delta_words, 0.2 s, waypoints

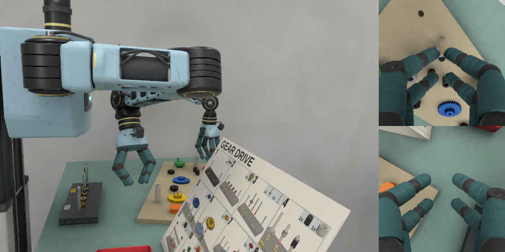R -132 291 806, 17 93 -33, -89 0 -46, 24, tips 19 -20 131, 19 20 131, -19 20 131, -19 -20 131. L 88 346 1267, 0 100 0, 72 0 -70, 6, tips 19 11 131, 19 -11 131, -19 -12 131, -19 11 131. Base. Camera 424, 1 17 98, 100 -3 0

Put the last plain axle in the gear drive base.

R near 1 close 1t500500500i500500500m500500500r500500500 L up 1 close 6t500493497i500511495m500511495r500489495 B500500500
